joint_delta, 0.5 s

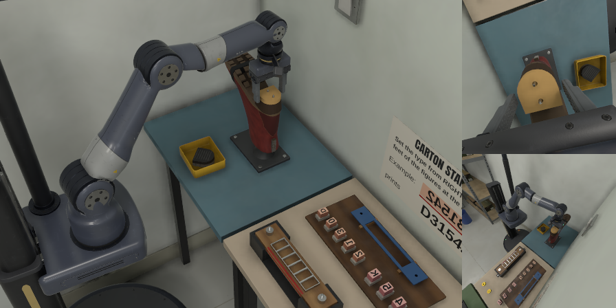R joints -9 47 42 0 91 -85, 637 95 275, 1 -1 -100, -100 -7 -1, 75. Torso joints 558. Base. Camera 3 -1059 1342, 28 65 -71, 90 -43 -3

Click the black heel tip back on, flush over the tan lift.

R497489466500545495500 B500500500
